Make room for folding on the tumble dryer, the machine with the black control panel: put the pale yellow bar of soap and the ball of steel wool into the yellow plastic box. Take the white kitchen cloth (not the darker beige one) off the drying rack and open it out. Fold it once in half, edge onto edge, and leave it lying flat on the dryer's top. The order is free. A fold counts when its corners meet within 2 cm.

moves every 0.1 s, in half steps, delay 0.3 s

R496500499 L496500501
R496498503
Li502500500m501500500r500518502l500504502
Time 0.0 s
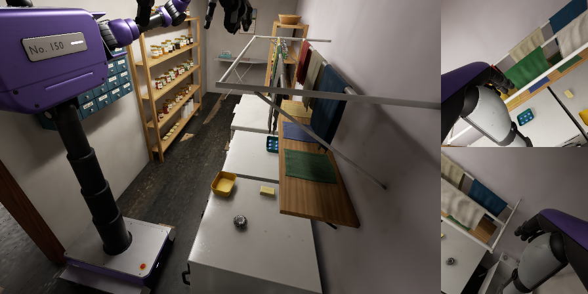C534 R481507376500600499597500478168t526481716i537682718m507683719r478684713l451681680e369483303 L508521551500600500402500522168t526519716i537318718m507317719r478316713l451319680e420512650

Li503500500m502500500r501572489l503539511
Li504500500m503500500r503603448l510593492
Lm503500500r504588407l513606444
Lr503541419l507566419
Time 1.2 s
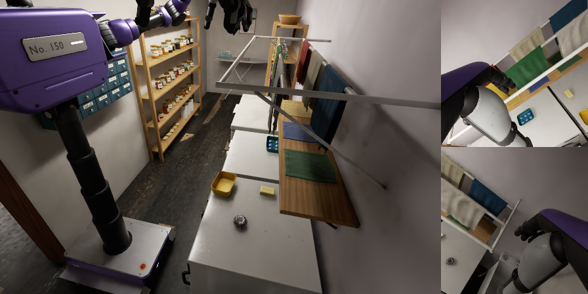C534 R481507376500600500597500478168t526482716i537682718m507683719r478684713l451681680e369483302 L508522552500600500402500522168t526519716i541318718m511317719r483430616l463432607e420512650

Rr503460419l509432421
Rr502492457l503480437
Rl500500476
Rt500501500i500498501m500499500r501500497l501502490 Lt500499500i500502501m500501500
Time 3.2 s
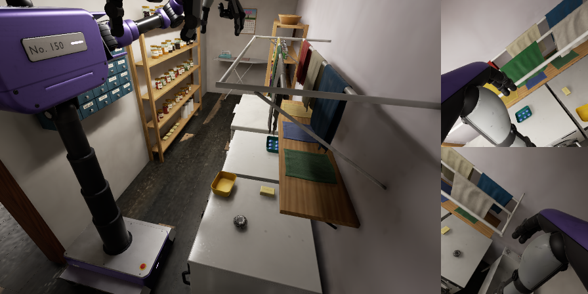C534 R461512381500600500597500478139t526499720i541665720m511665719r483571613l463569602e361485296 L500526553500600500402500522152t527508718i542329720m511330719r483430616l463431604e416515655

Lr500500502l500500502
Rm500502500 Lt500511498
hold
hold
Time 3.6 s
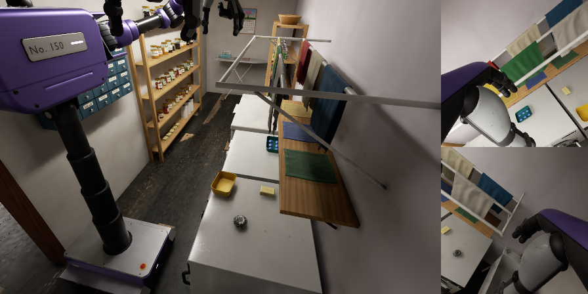C534 R461512381500600500597500478149t526494718i541670719m511669719r483571615l463569604e361485296 L500526553500600500402500522140t527500719i541334720m511334719r483430613l463432602e416515655

hold
R496502501 L496502499
R496508501e523528507 L496508499e529522478
R496516501e529544508 L496516501e536540474
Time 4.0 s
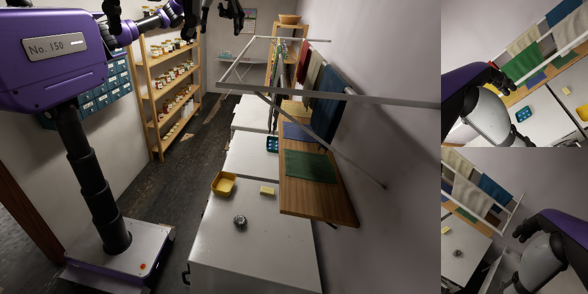C534 R461512381500600500597500478151t526493718i541670719m511670719r483571616l463569604e361484296 L500526553500600500402500522151t527507718i542330720m511330719r483430615l462431604e416515655

R496526501e531556508 L496528501e536552474
R498534502e531560508 L498534500e536554474
R498544502e531566508 L496544499e536560472
R498548502e529570506 L496548499e534564474
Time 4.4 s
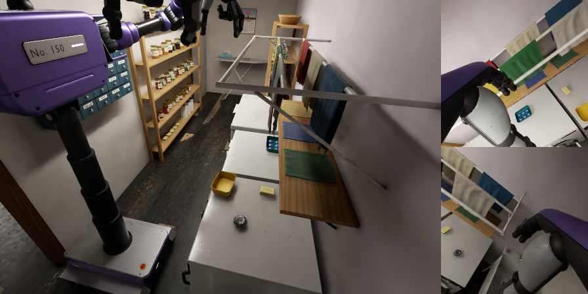C534 R461515381500600500597500478151t526493718i541670719m511671719r483571616l463569604e362488296 L500529553501600500402500522151t527507718i542330720m511330719r483430615l462431604e417519654

R496554501e530572504 L496554499e531568476
R496546501e526564505 L496544501e529558476
R496540501e523560507 L496540501e529554476
R496538501e523558509 L496538499e529554476
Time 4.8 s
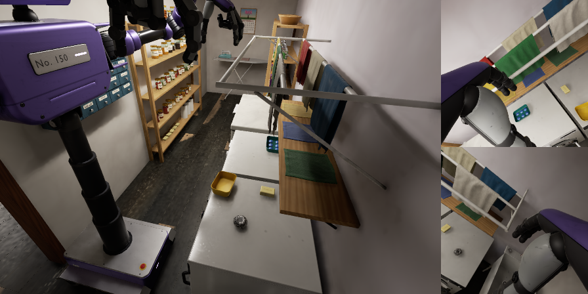C534 R461525381500600500597500478151t526493718i541670719m511671719r483571616l463569604e365500296 L500539553500600500402500522151t527507718i542330720m511330719r483430615l462431604e420532653

R496540501e523560507 L496542499e529556476
R496538501e523558507 L498538500e527552475
R498540502e521558507 L498538500e527552477
R496542501e521560507 L496542499e527554477
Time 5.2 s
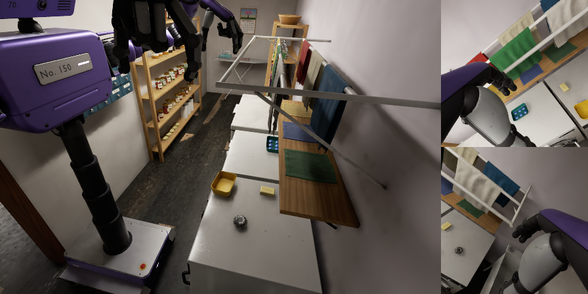C534 R461535381500600500597500478151t526493718i541670719m511671719r483571616l463569604e366511296 L500549553500600500402500522151t527507718i542330720m511330719r483430616l462431604e422544652

R496540501e521560507 L496540501e525554477
R496540501e521560507 L496540501e525554477
R496542501e521560507 L496542499e525556477
R496542501e521560507 L496542499e525556477
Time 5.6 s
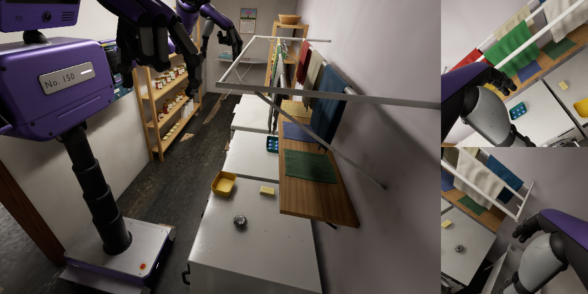C534 R461544381500600500597500478151t526493718i541670719m511671719r483571616l463569604e367521296 L500558553500600500402500522151t527507718i542330720m511330719r483430616l462431604e423555651

R498542502e521558507 L496540499e525554477
R498540502e521556507 L496538499e525552477
R496536501e519554507 L496538499e525550477
R496536501e519556507 L498538502e525552479
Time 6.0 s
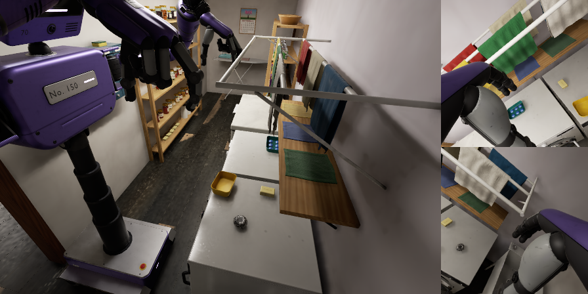C534 R461552381500600500597500478151t526493718i541670719m511671719r483571616l463569604e368532296 L500566553500600500402500522151t527507718i542330720m511330719r483430616l462431604e425566650

R496540501e519558507 L498540502e525554479
R498542502e521560507 L496540499e525554477
R498542502e521560507 L496542499e525556477
R496542501e521560507 L496542499e525558477
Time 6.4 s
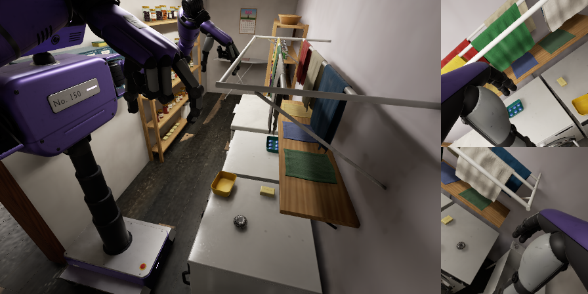C534 R461561381500600500597500478151t526493718i541670719m511671719r483571616l463569604e370542296 L500575553500600500402500522151t527507718i542330720m511330719r483430616l462431604e426576649

R496542501e519558507 L496542501e525558477
R496542501e519560507 L496542501e525558477
R496540501e521562507 L498542500e525558477
R496540501e523562507 L498540500e527560475
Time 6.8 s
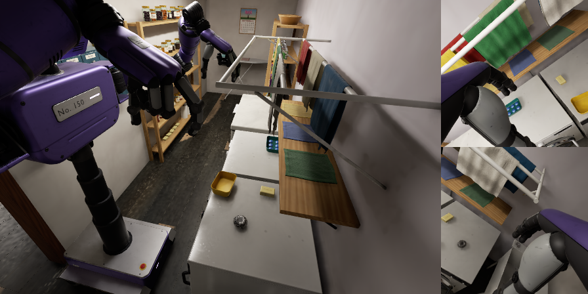C534 R461572381500600500597500478151t526493718i541670719m511671719r483571616l463569604e371552296 L500586553500600500402500522151t527507718i542330720m511330719r483430616l462431604e428587648

R498536502e521556507 L496536499e530556472
R498528502e521550509 L496528499e530550472
R496518503e521542509 L496518499e528540473
R496508501e519528509 L496508501e525528475
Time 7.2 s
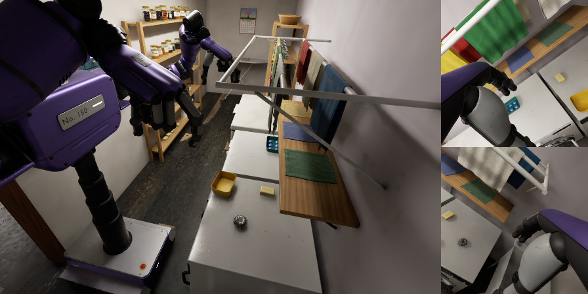C534 R461581381500600500597500478151t526493718i541670719m511671719r483571616l463569604e372563296 L500595553500600500402500522151t527507718i542330720m511330719r483430616l462431604e430599646

R496502501e515518506 Le521516479
Re514514504
R496500501
hold
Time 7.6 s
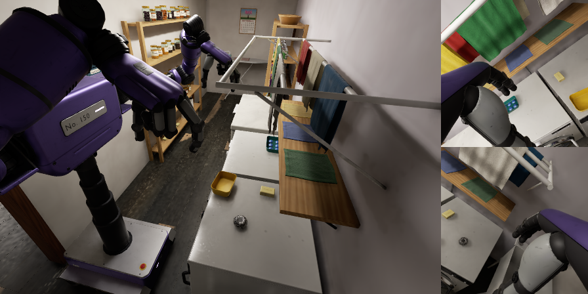C534 R461585381500600500597500478151t526493718i541670719m511671719r483571616l463569604e374569297 L500599553500600500402500522151t527507718i542330720m511330719r483430616l462431604e432607644

hold
R495508493508502503500t500505500i500494500m500495500e497512492 L505510493500506498500t500496500i500504500m500506500e505506495
R492518485517508506500t500511500i500487500m500488500e475508477 L513524479501516496500t500489500i500510500m500512500e498506502
R486530472531516512500t500511500i500488500e463524461 L525546463503528494500i500510500m500512500e502522500
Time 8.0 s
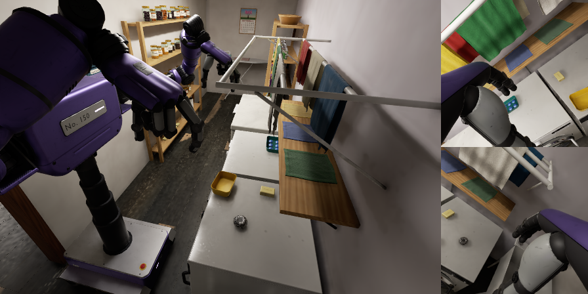C534 R461585381500600500597500478151t526493718i541670719m511671719r483571616l463569604e374569297 L500599553500600500402500522151t527507718i542330720m511330719r483430616l462431604e433607643

R481542463544522518500t500510500i500488500m500488500e462552451 L535564448503536490500t500490499i500510499m500512500e511542493
R477552459555526525500t500510500i500487500m500488500 L545584435504544484500t499491499i500510499m500512500e511560489
R471556456563530530500t500510500i500488500m500488500 L546596425504550482500t499490500i500511500m500512500e509566491
R467552459564534535500t500509500i500488500m500488500 L540602423507552479500t500488500i500513500m500512500e510566487
